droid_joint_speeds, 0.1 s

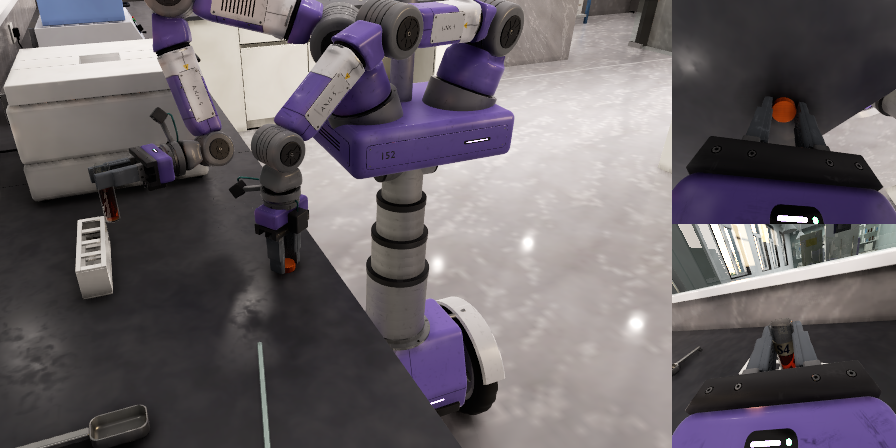R joints 115 49 23 129 151 98 -19, 65 -655 166, 26 -97 0, -97 -26 -1, 26. L joints -68 96 -4 51 -4 51 105, 233 -365 16, 0 0 -100, -56 83 0, 33. Torso joints 286. Camera 1088 -599 588, -81 32 -49, 37 93 -1

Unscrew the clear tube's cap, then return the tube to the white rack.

[-0.01, 0.04, 0.17, -0.31, 0.60, -0.12, 0.01, 1.00, 0.00, 0.00, 0.00, 0.01, 0.00, 0.00, 0.00, 1.00, 0.000]
